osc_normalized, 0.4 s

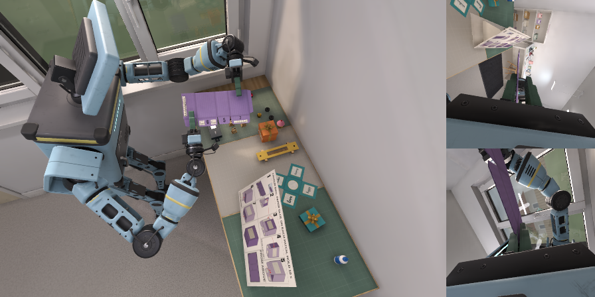R 439 -46 444, -1 93 37, -20 36 -91, 1. L 633 26 450, 0 -93 -38, -6 -38 92, 18. Base. Camera 559 -600 1142, -1 49 -87, 99 -8 -6

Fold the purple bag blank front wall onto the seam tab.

[0.000, 0.000, 0.000, 0.000, 0.000, 0.000, 1.00, -0.005, -0.052, 0.125, -0.001, -0.308, -0.122, 0.67, 0.000, 0.000, 0.000]
